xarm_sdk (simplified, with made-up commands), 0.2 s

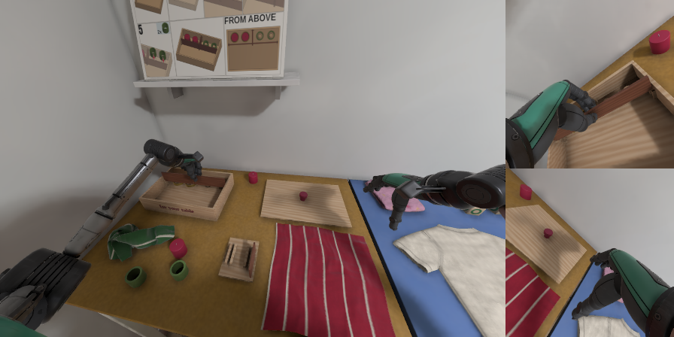R 548 -224 129, 10 5 -99, 96 25 11, 96, tips 15 -12 123, 21 106 124, 4 106 125, -13 107 122, -28 104 102. L 621 389 76, 5 4 -100, -100 -8 -6, 0, tips 16 -39 124, 24 -54 125, 7 -55 125, -10 -43 56, -22 -42 51. Base. Head 14 26. Camera 165 22 491, 78 22 -58, 24 -97 -4
right.set_servo_cartesian([548.2, -224.2, 128.7, 173.5, -1.3, 105.0])
right.set_gripper_position(850)
right.move_thumb(15.0, -12.1, 123.0)
right.move_index(21.1, 105.7, 124.2)
right.move_middle(4.0, 106.3, 125.3)
right.move_ring(-12.5, 106.7, 121.6)
right.move_little(-28.2, 104.4, 102.2)
left.set_servo_cartesian([621.2, 388.6, 75.9, -176.8, 2.2, -85.3])
left.set_gripper_position(2)
left.move_thumb(15.8, -39.1, 124.0)
left.move_index(24.3, -53.7, 125.4)
left.move_middle(6.9, -54.8, 125.0)
left.move_ring(-9.8, -42.8, 56.1)
left.move_little(-21.9, -41.9, 50.6)
base.move(0.0, 0.0, 0.0)
head.move(14.0, 26.2)

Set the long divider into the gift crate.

right.set_servo_cartesian([548.0, -224.1, 128.9, 173.5, -1.3, 105.0])
right.move_thumb(14.9, -12.0, 123.1)
right.move_index(21.1, 105.6, 124.3)
right.move_ring(-12.6, 106.7, 121.6)
right.move_little(-28.2, 104.3, 102.2)
left.set_servo_cartesian([621.1, 388.7, 69.7, -176.8, 2.2, -85.3])
left.set_gripper_position(0)
left.move_thumb(18.2, -50.2, 120.1)
left.move_index(22.8, -48.0, 123.3)
left.move_middle(6.2, -49.2, 122.3)
left.move_ring(-9.9, -43.1, 56.0)
left.move_little(-21.5, -42.0, 50.5)
